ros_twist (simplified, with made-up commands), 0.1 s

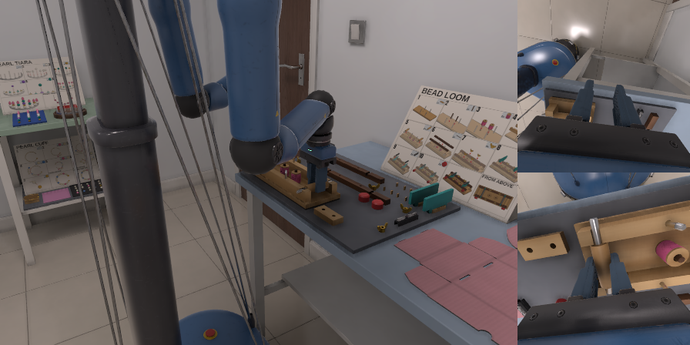R 355 -57 59, 1 1 -100, 0 100 1, 23. L 421 327 119, 0 0 -100, 100 -1 0, 32. Base. Camera -270 -829 515, 46 80 -39, 86 -51 -2

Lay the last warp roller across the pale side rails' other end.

right_twist: {linear: {x: 0.001, y: 0.003, z: 0.000}, angular: {x: 0.02, y: -0.01, z: -0.02}}
right_gripper: {position: 0.037}
left_twist: {linear: {x: 0.002, y: -0.006, z: 0.005}, angular: {x: 0.00, y: 0.00, z: 0.00}}
left_gripper: {position: 0.032}
cmd_vel: {linear: {x: 0.000, y: 0.000}, angular: {z: 0.00}}
